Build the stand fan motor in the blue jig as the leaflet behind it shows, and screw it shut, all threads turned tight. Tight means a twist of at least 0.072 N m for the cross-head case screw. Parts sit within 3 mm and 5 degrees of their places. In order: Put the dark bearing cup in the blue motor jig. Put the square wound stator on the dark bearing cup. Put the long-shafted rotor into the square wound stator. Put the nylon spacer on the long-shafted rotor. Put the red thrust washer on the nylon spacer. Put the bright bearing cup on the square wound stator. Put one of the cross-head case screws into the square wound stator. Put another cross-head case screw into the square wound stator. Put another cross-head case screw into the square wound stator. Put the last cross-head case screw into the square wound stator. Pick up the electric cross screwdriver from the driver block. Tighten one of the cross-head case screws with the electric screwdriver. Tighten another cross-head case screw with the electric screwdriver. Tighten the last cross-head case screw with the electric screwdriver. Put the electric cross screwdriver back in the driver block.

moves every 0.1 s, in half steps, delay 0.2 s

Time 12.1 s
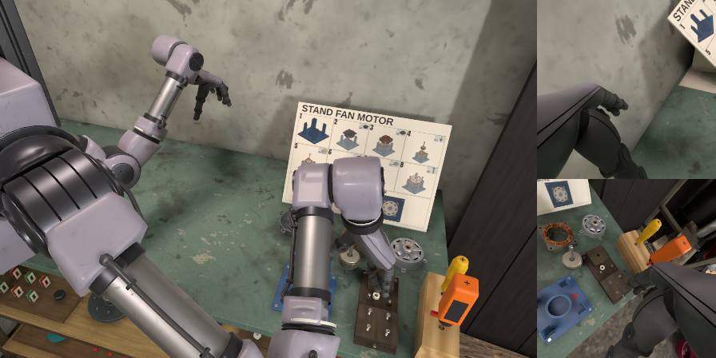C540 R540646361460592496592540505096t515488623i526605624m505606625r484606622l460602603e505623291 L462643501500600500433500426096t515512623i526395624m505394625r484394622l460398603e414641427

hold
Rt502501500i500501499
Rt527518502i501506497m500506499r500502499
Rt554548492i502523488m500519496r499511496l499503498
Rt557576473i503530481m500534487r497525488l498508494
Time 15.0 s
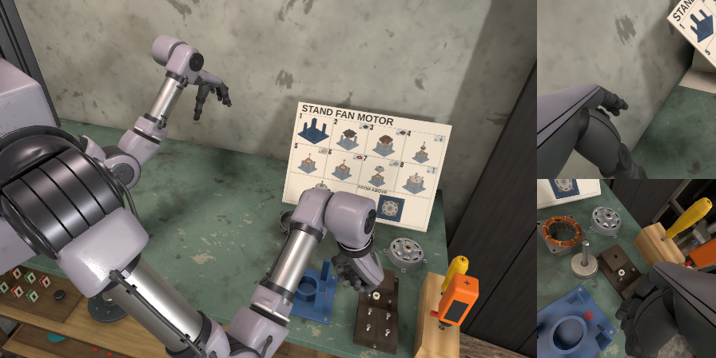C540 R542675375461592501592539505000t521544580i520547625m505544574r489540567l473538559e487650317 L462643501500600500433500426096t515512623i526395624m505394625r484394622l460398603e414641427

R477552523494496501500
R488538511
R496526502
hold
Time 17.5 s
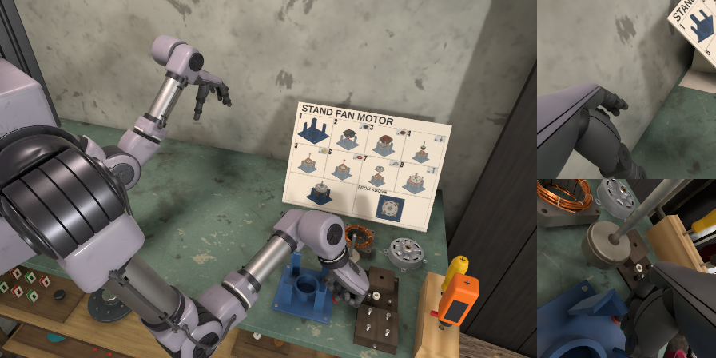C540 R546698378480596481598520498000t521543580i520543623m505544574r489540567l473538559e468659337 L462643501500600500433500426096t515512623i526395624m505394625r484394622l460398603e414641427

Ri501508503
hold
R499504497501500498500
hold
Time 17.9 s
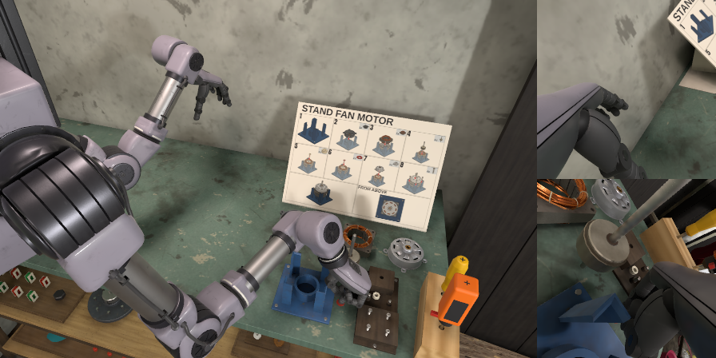C540 R548698377484596478599515496000t521543580i520546624m505544574r489540567l473538559e468659338 L462643501500600500433500426096t515512623i526395624m505394625r484394622l460398603e414641427

hold
hold
hold
hold
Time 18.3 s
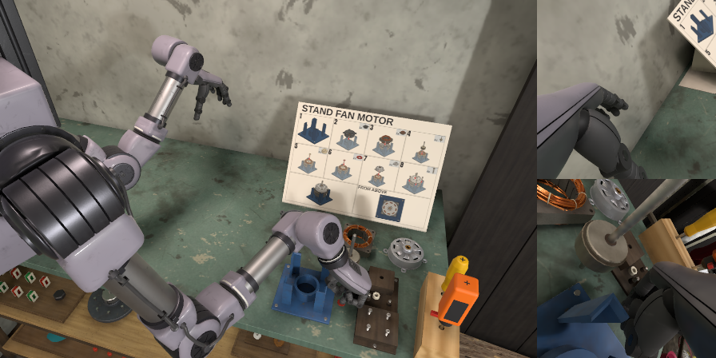C540 R548698377485596478599514496000t521544580i520547624m505544574r489540567l473538559e467659338 L462643501500600500433500426096t515512623i526395624m505394625r484394622l460398603e414641427

hold
R498494499
R501482498500502500500
R514470500506506495500i500503501
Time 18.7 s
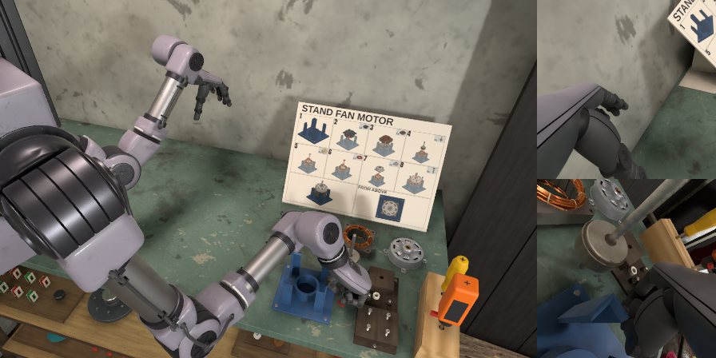C540 R548698377485596478599514496000t521544580i520547625m505544574r489540567l473538559e467659338 L462643501500600500433500426096t515512623i526395624m505394625r484394622l460398603e414641427

R529464503512512489500i500496499
R534470504520516485500i500495498
R535478502524518482500i500495498
R532484500525520481500
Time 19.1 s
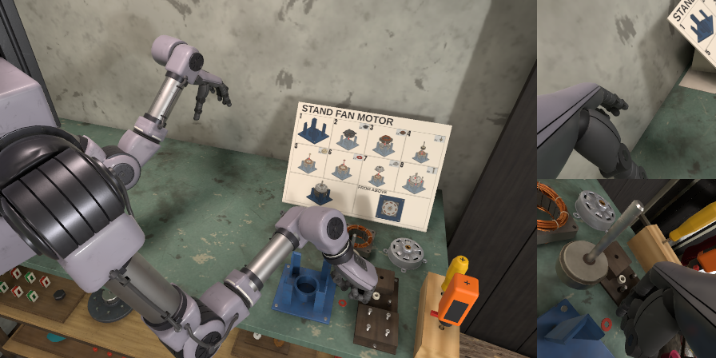C540 R552692377489598485599509491000t521544580i521551626m505544574r489540567l473538559e470659337 L462643501500600500433500426096t515512623i526395624m505394625r484394622l460398603e414641427

R530486501524520480500i500498499
R529486503525520478500i500498499
R530486501526520479500
R532492500525520481500i500499500
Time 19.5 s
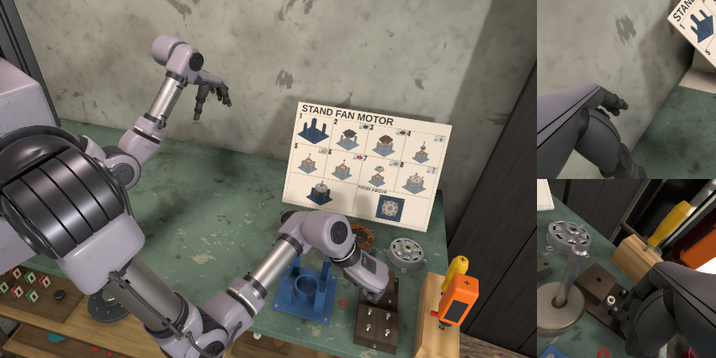C540 R559688379503600504597498477000t521544580i520546624m505544574r489540567l473538559e471658332 L462643501500600500433500426096t515512623i526395624m505394625r484394622l460398603e414641427

R530500501522518481500
R519514504516512487500
R506522502507506493500i500501500
R500516500i500501501
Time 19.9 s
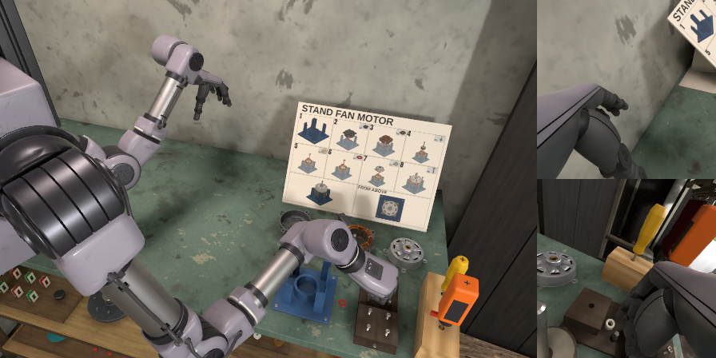C540 R566687379518596520592490463000t521544580i520545624m505544574r489540567l473538559e472658329 L462643501500600500433500426096t515512623i526395624m505394625r484394622l460398603e414641427

hold
Ri500499500
Ri500501500
R500502500
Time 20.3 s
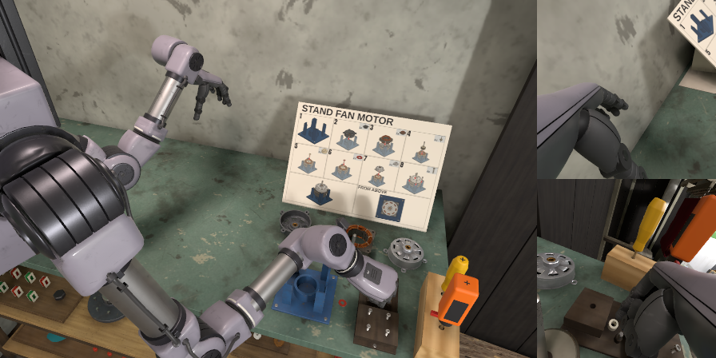C540 R567689380520596521592489461000t521544580i520547624m505544574r489540567l473538559e471659328 L462643501500600500433500426096t515512623i526395624m505394625r484394622l460398603e414641427

R500508500
R502516501500502500500i500499500
R503524499i500498499
R504526501i500498500
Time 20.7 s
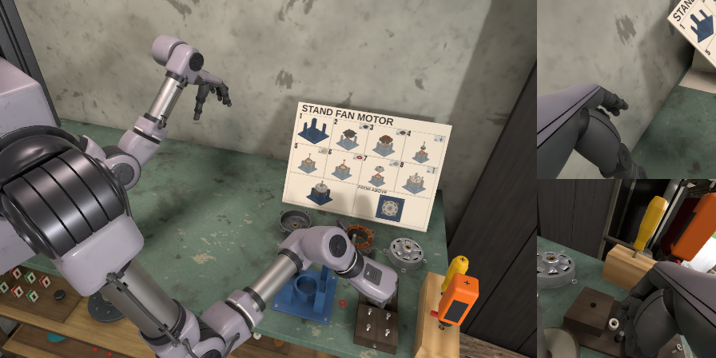C540 R567691380520596521592489461000t521544580i520547624m505544574r489540567l473538559e470659328 L462643501500600500433500426096t515512623i526395624m505394625r484394622l460398603e414641427

R503522499i500501500
R499516502i500502501
R495508504i500501500
R488504507i500502501
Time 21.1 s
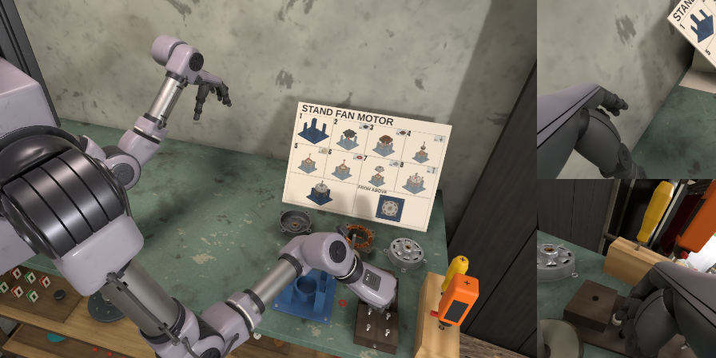C540 R567695380520596521591489461000t521544580i520546624m505544574r489540567l473538559e470659329 L462643501500600500433500426096t515512623i526395624m505394625r484394622l460398603e414641427

R486504507
R483506508i500502501
R484506506i500499499
R482506505i500497499
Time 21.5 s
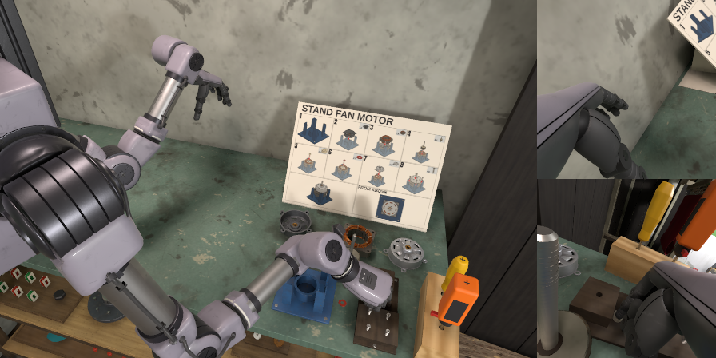C540 R566696381521596521591489461000t521544580i521549625m505544574r489540567l473538559e468659330 L462643501500600500433500426096t515512623i526395624m505394625r484394622l460398603e414641427

R482506505
R484502506i500501500
Ri500498499
hold
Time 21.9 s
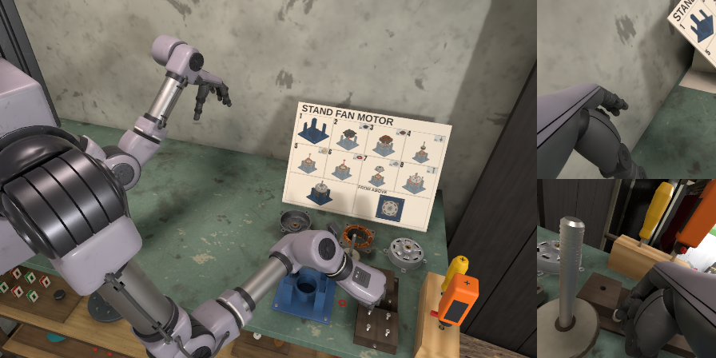C540 R562696382521596521591489461000t521544580i520547625m505544574r489540567l473538559e466660331 L462643501500600500433500426096t515512623i526395624m505394625r484394622l460398603e414641427

R498502499i500498499
Ri500499500
hold
Ri500499500
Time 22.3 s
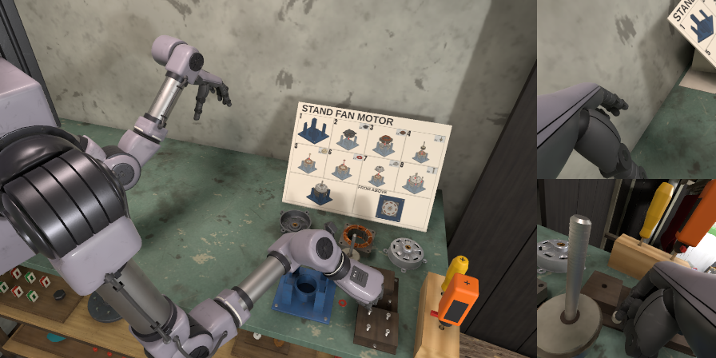C540 R561696383521596521591489461000t521544580i520545624m505544574r489540567l473538559e465660331 L462643501500600500433500426096t515512623i526395624m505394625r484394622l460398603e414641427

R500498500i500501500
R500490500i500502500
R497480498
R487472494i500502501
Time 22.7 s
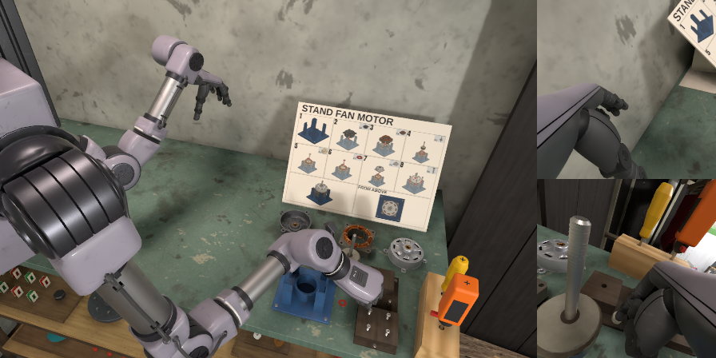C540 R561696382520596521591489461000t521543580i520545624m505544574r489540567l473538559e465660331 L462643501500600500433500426096t515512623i526395624m505394625r484394622l460398603e414641427

R481474489
R479484488
R486492493
R492498497i500501500
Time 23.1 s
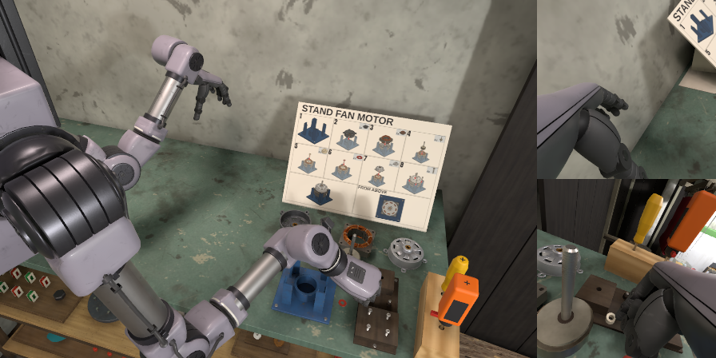C540 R558691381520596521591489461000t521543580i520546624m505544574r489540567l473538559e463661329 L462643501500600500433500426096t515512623i526395624m505394625r484394622l460398603e414641427

hold
hold
Ri500502501
Rt500501501i500504501
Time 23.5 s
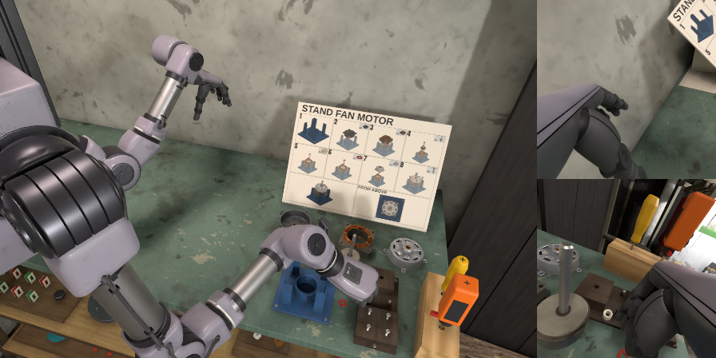C540 R557690380520596521591489461000t521543580i520545624m505544574r489540567l473538559e462661328 L462643501500600500433500426096t515512623i526395624m505394625r484394622l460398603e414641427

Rt500500514i501517505m500500510
Rt497485536i503535505m500511531
Rt494457542i504546503m500540547
Rt495446528i504542498m500553540
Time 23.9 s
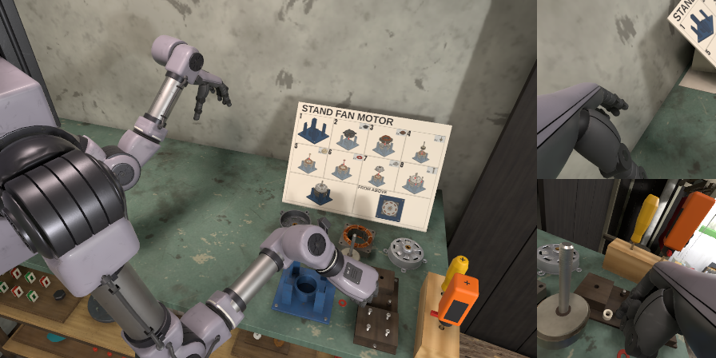C540 R557690380520596521591489461000t521544588i521553626m505543580r489540567l473538559e462661328 L462643501500600500433500426096t515512623i526395624m505394625r484394622l460398603e414641427

Rt498462509m500550519
Rt500481498i502517496m500529503
Rt500493498m500513499
hold
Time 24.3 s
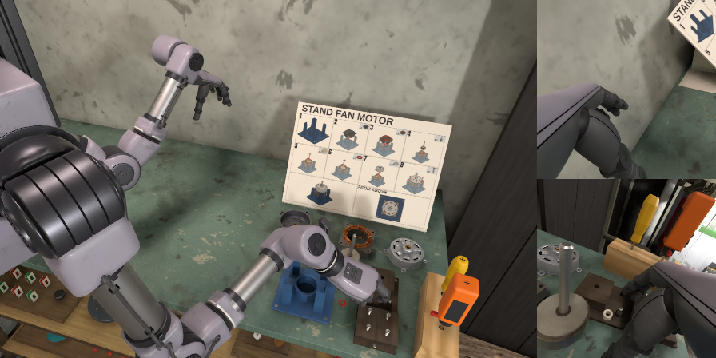C540 R557690380520596521591489461090t515493624i525599626m505598626r489540567l473538559e462661328 L462643501500600500433500426096t515512623i526395624m505394625r484394622l460398603e414641427

hold
R502488501
R505472503
R507456505
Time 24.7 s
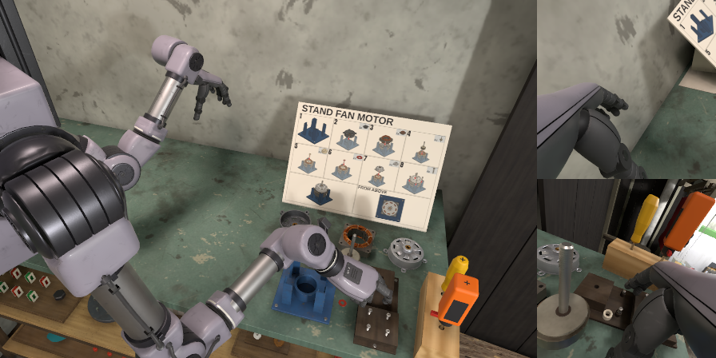C540 R557690380520596521591489461096t515488623i526605625m505606625r489540567l473538559e462661328 L462643501500600500433500426096t515512623i526395624m505394625r484394622l460398603e414641427

R507442505
R503422509498496503500
R499406516495490507500
R489406527495482511500
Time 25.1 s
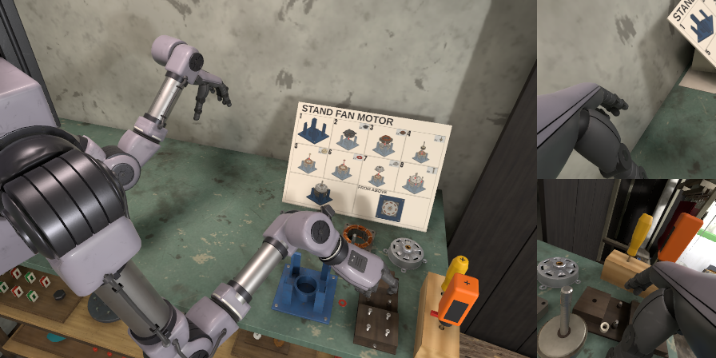C540 R558679381520596521591489461096t515488623i526605625m505606625r489540567l473538559e465660330 L462643501500600500433500426096t515512623i526395624m505394625r484394622l460398603e414641427

R480420533493474514500
R477440537493468514500
R477460540493466514500
R476478542493466514500
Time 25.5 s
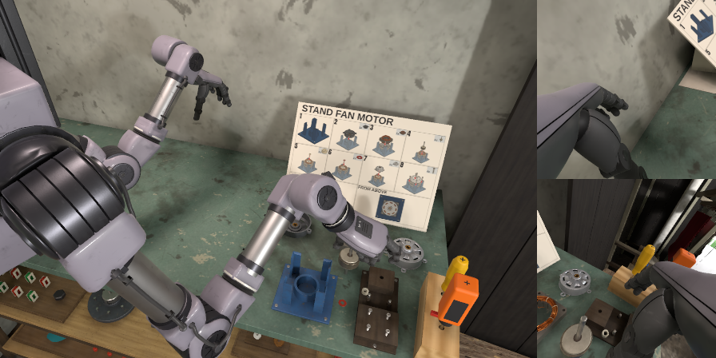C540 R555661387509598519597495476096t515488623i526605625m505606625r489540567l473538559e472658337 L462643501500600500433500426096t515512623i526395624m505394625r484394622l460398603e414641427

R476486542494466513500
R478492543493464510500
R479494541494464508500
R478492543496462509500
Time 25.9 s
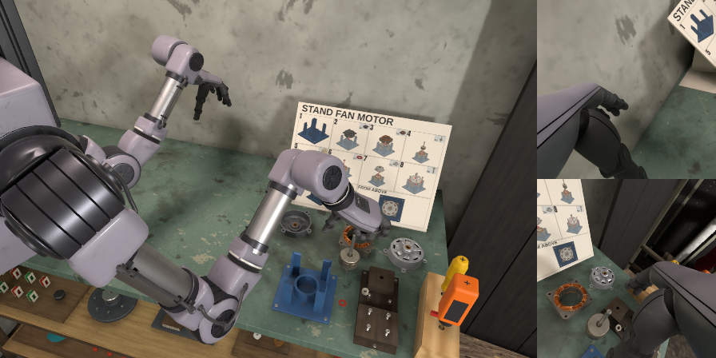C540 R549656397495599513600505505096t515488623i526605625m505606625r489540567l473538559e476655347 L462643501500600500433500426096t515512623i526395624m505394625r484394622l460398603e414641427

R479490541497464508500
R480490540497464505500
R479488541497462505500
R477486540498462503500
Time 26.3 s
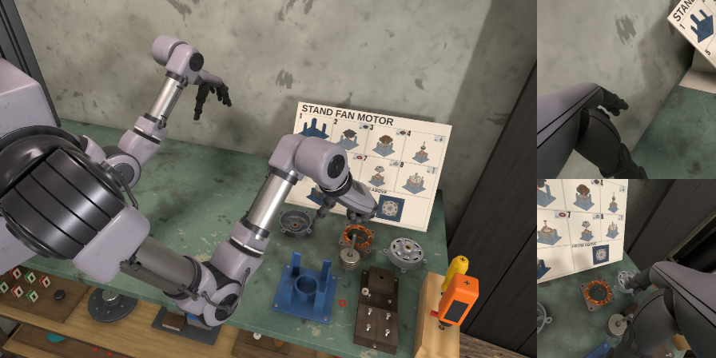C540 R544654404487599508595510528096t515488623i526605625m505606625r489540567l473538559e476654353 L462643501500600500433500426096t515512623i526395624m505394625r484394622l460398603e414641427

R477484540499462502500
R477486537499464502500
R480482537502464501500
R478482536502462501500
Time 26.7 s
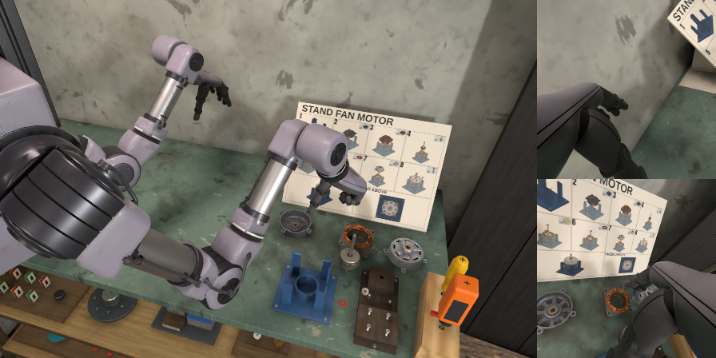C540 R539651413484599502583512554096t515488623i526605625m505606625r489540567l473538559e477651359 L462643501500600500433500426096t515512623i526395624m505394625r484394622l460398603e414641427

R479482534501462498500
R478480536501464498500
R478478536502462497500
R477478533503464495500
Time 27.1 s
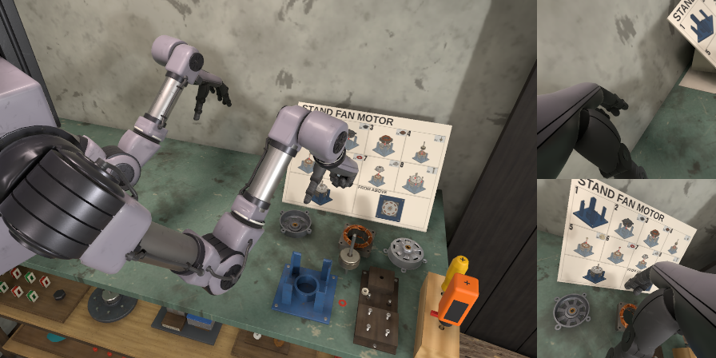C540 R535648420485599498565512575096t515488623i526605625m505606625r489540567l473538559e477648365 L462643501500600500433500426096t515512623i526395624m505394625r484394622l460398603e414641427

R477482533503464495500
R479488534503462495500
R482496534503464495500
R482510534506464495500
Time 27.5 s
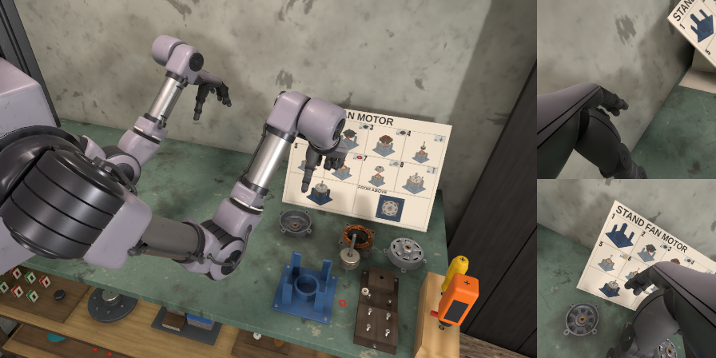C540 R530643428489599496542508590096t515488623i526605625m505606625r489540567l473538559e477645371 L462643501500600500433500426096t515512623i526395624m505394625r484394622l460398603e414641427

R484526535506464495500
R485554536507466493500
R486578534507470493500
R486598524506478495500
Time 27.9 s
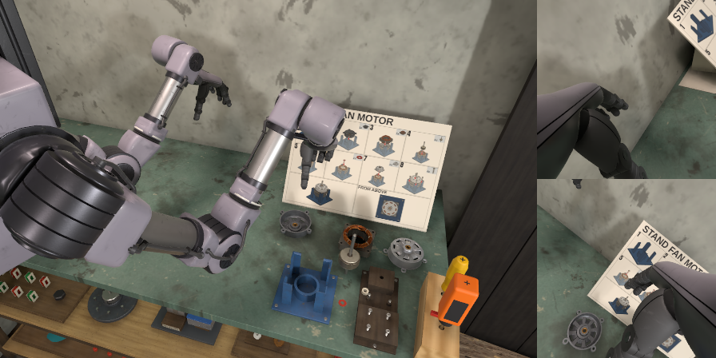C540 R527647435495600497517504599096t515488623i526605625m505606625r489540567l473538559e476644374 L462643501500600500433500426096t515512623i526395624m505394625r484394622l460398603e414641427

R488606514505484496500
R491604503502490497500
R493602495
R491590492
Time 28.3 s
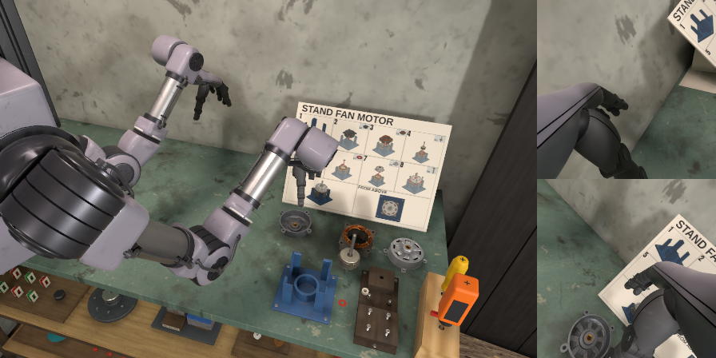C540 R524668440498600500501500600096t515488623i526605625m505606625r489540567l473538559e470649370 L462643501500600500433500426096t515512623i526395624m505394625r484394622l460398603e414641427

R492570490501500498500
R496550492
R498534496
R501518498
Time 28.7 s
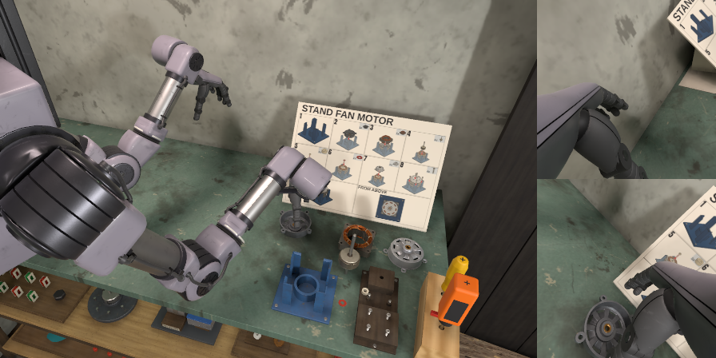C540 R522685439499600500499500600096t515488623i526605625m505606625r489540567l473538559e466653365 L462643501500600500433500426096t515512623i526395624m505394625r484394622l460398603e414641427

hold
hold
hold
hold
hold
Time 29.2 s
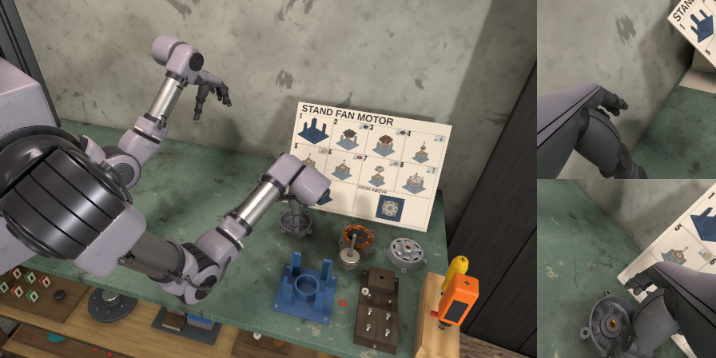C540 R523688438500600501500499600096t515488623i526605625m505606625r489540567l473538559e465654363 L462643501500600500433500426096t515512623i526395624m505394625r484394622l460398603e414641427

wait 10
R500508500498500499500
R503518499
R503526499
R501530498t500507502i500498501m500498500
R498528499t500510502i499495501m500495500
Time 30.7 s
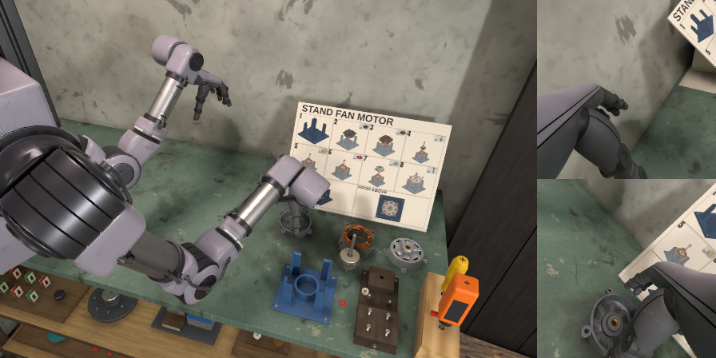C540 R523692438500600500500500600096t515488623i526605625m505606625r489540567l473538559e465654363 L462643501500600500433500426096t515512623i526395624m505394625r484394622l460398603e414641427

R500520500t500513501i499492501m500492500
R502510501t500510500i499490500m500490500
Rt500503500i499491500m500489500
Rt500503501i500500501m500499500r500500499
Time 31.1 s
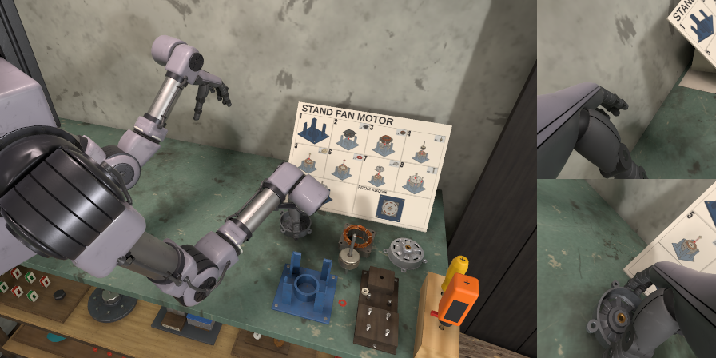C540 R523696438500600500500500600085t515499625i525598626m505600625r489540567l473538559e465654363 L462643501500600500433500426096t515512623i526395624m505394625r484394622l460398603e414641427

Rt501517502i500497502m500497501r500500497l500500498
Rt501530500i500492502m500493500
Rt501529499i499487501m500489499r500500497l500500497
Ri499484501m500486499r500500497
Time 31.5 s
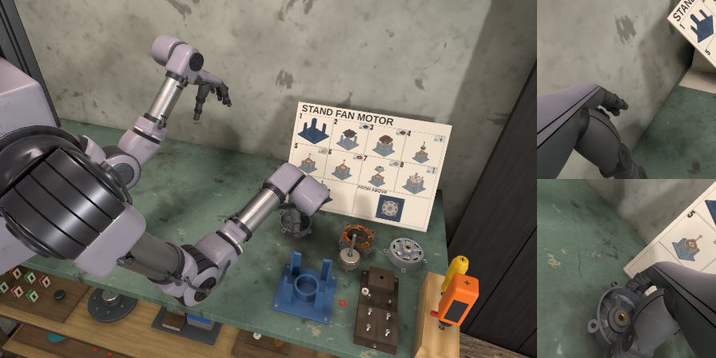C540 R523696438500600500500500600080t515502625i525597626m505597626r489540564l473538558e465654363 L462643501500600500433500426096t515512623i526395624m505394625r484394622l460398603e414641427

Rr500500497l500500498
Rr500500497l500500498
Rt503527498r500500497l500500498
R500498500
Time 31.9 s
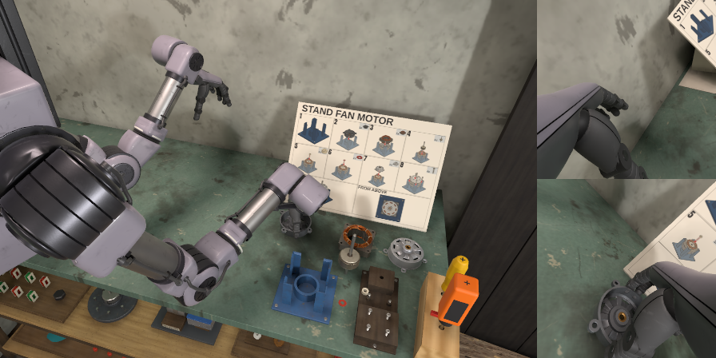C540 R523696438500600500500500600079t514502625i525596626m505596625r489540561l473538556e465654363 L462643501500600500433500426096t515512623i526395624m505394625r484394622l460398603e414641427

R500490500r500501497l500501498
R500478500
R501460498500502500500
R502444494500504500500r500501499l500501498
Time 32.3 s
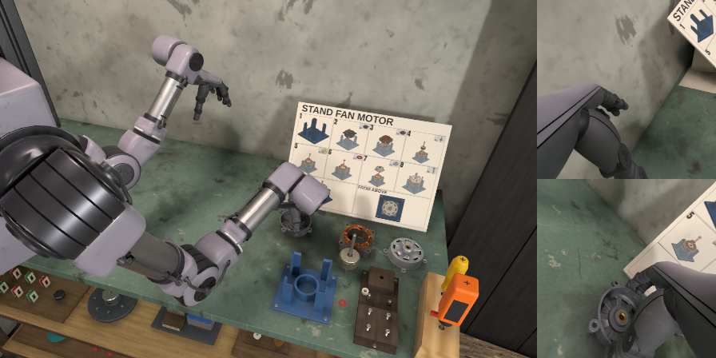C540 R523694438500600500500500600079t515502625i525596626m505596625r488541557l473538553e465654363 L462643501500600500433500426096t515512623i526395624m505394625r484394622l460398603e414641427

R502428482500506500500
R503422468500510500500
R504430445500512500500
R506444424499514502500
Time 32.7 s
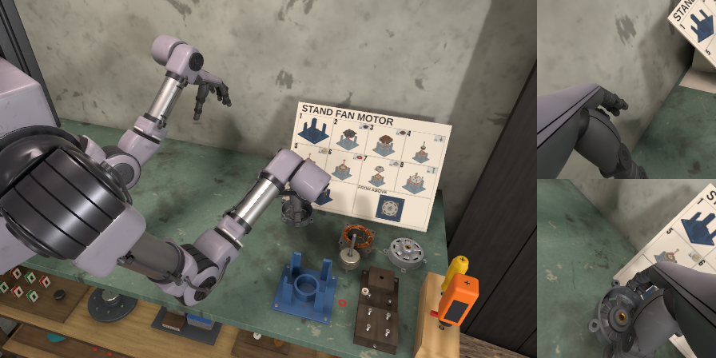C540 R523682436500600500503500600079t515502625i525596626m505596625r488542556l472539551e465654363 L462643501500600500433500426096t515512623i526395624m505394625r484394622l460398603e414641427

R505464407499514502500
R506482402499514502500
R508494396499516502500
R509498395499516502500
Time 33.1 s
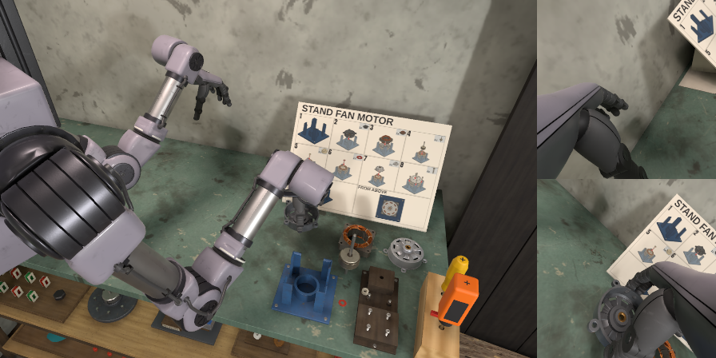C540 R524671419500600500513500599079t515502625i525596626m505596625r488542556l472539551e467657352 L462643501500600500433500426096t515512623i526395624m505394625r484394622l460398603e414641427

R507500401499514502500
R505500407500512500500
R504500423500508500500
R504502437501504503500
